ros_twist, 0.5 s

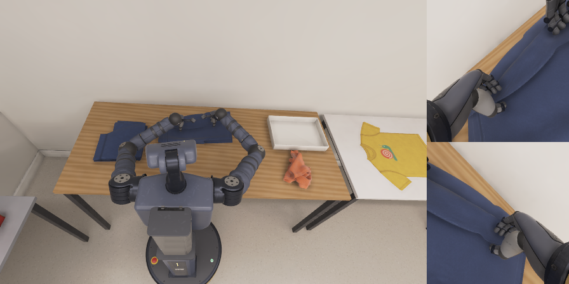R 678 -172 23, 0 0 -100, 98 18 0, 30, tips 15 24 125, 21 69 126, 4 69 126, -13 70 121, -28 72 109. L 632 44 23, 0 0 -100, -100 -1 0, 29, tips 15 -25 125, 21 -69 125, 4 -69 125, -13 -70 122, -27 -72 109. Base. Camera -324 -88 1152, 60 -6 -80, -1 -100 7

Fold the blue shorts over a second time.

right_twist: {linear: {x: 0.002, y: 0.002, z: -0.001}, angular: {x: 0.00, y: 0.00, z: 0.00}}
right_gripper: {position: 0.016}
right_thumb: {thumb_x: 0.000, thumb_y: 0.015, thumb_z: 0.000}
right_index: {index_x: 0.000, index_y: -0.019, index_z: 0.000}
right_middle: {middle_x: 0.000, middle_y: -0.016, middle_z: 0.000}
right_ring: {ring_x: 0.000, ring_y: -0.011, ring_z: 0.000}
right_little: {little_x: 0.001, little_y: -0.015, little_z: 0.000}
left_twist: {linear: {x: 0.004, y: 0.001, z: 0.000}, angular: {x: 0.00, y: 0.00, z: 0.00}}
left_gripper: {position: 0.018}
left_thumb: {thumb_x: 0.000, thumb_y: -0.015, thumb_z: 0.002}
left_index: {index_x: 0.000, index_y: 0.010, index_z: 0.000}
left_middle: {middle_x: 0.000, middle_y: 0.011, middle_z: 0.000}
left_ring: {ring_x: 0.000, ring_y: 0.015, ring_z: 0.000}
left_little: {little_x: 0.000, little_y: 0.013, little_z: 0.000}
cmd_vel: {linear: {x: 0.000, y: 0.000}, angular: {z: 0.000}}
